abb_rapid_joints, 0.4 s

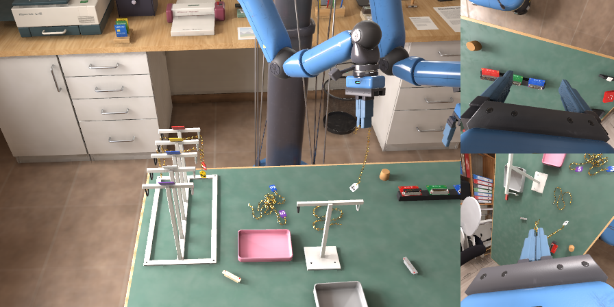R joints -40 29 102 -20 -108 -86, 550 81 312, 48 -2 -88, -80 -43 -43, 5. L joints 29 16 98 0 -114 -29, 464 433 154, 0 0 -100, 0 100 0, 94. Torso joints 758. Base. Camera 1489 -307 1055, -75 3 -66, 6 100 -3
T_ROB_R: MoveAbsJ [-39.6,29.3,102.4,-19.7,-108.4,-85.8], vmax, fine, tool0;
T_ROB_R: g_MoveTo 4.8;
T_ROB_L: MoveAbsJ [29.4,16.0,97.8,0.0,-113.8,-29.4], vmax, fine, tool0;
T_ROB_L: g_MoveTo 94.0;
Set_torso [758.1];
Set_base [0.0,0.0,0.0];

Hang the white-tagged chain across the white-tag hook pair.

T_ROB_R: MoveAbsJ [-34.5,26.9,112.6,-26.0,-108.6,-87.1], vmax, fine, tool0;
T_ROB_R: g_MoveTo 0.5;
Set_base [0.0,0.1,0.0];
